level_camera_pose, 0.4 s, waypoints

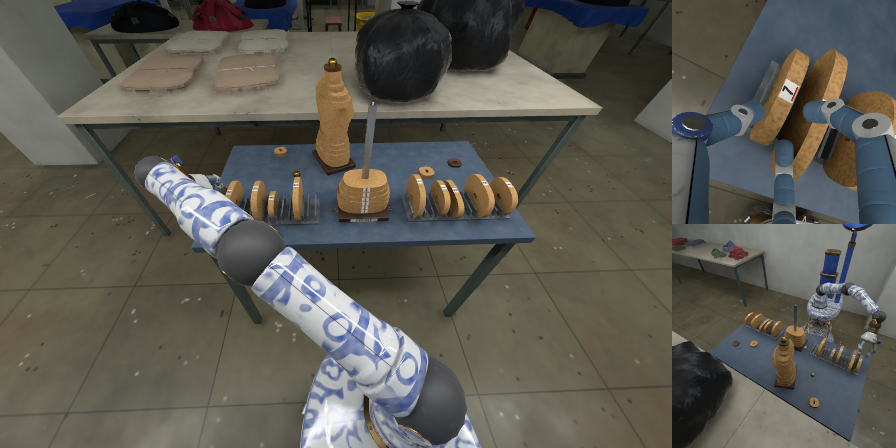R -376 531 575, -2 81 59, 100 0 4, 39, tips 0 -28 146, 24 14 146, -23 14 147. Base. Head -7 49. Camera 644, 0 75 66, 100 0 0
R406633394498581559600500504039t500500500i500500500m500500500 B500500500 E500500

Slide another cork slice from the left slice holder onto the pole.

R406640395498581559600500504039 E501500
